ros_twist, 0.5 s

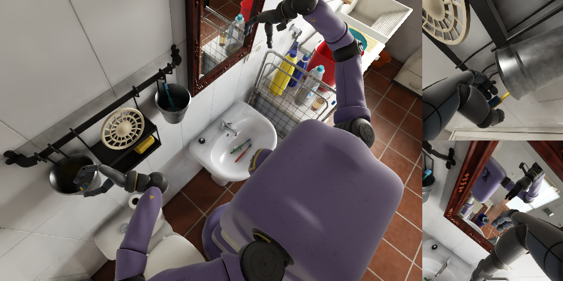R 481 -310 1615, 0 0 -100, 100 0 0, 83, tips 17 -11 104, 26 92 107, 7 92 107. L 512 439 1502, 23 97 -3, -88 19 -44, 30, tips 17 -18 105, 26 -64 106, 7 -64 106. Camera 153 354 2173, 27 -37 -89, -73 -68 7

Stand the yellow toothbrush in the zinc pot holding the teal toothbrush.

right_twist: {linear: {x: 0.000, y: 0.000, z: 0.000}, angular: {x: 0.00, y: 0.00, z: 0.00}}
right_gripper: {position: 0.083}
right_thumb: {thumb_x: 0.000, thumb_y: 0.000, thumb_z: 0.000}
right_index: {index_x: 0.000, index_y: 0.000, index_z: 0.000}
right_middle: {middle_x: 0.000, middle_y: 0.000, middle_z: 0.000}
left_twist: {linear: {x: 0.001, y: 0.000, z: -0.001}, angular: {x: 0.00, y: 0.00, z: 0.00}}
left_gripper: {position: 0.016}
left_thumb: {thumb_x: 0.000, thumb_y: -0.007, thumb_z: 0.000}
left_index: {index_x: 0.000, index_y: 0.010, index_z: 0.000}
left_middle: {middle_x: 0.000, middle_y: 0.010, middle_z: 0.000}
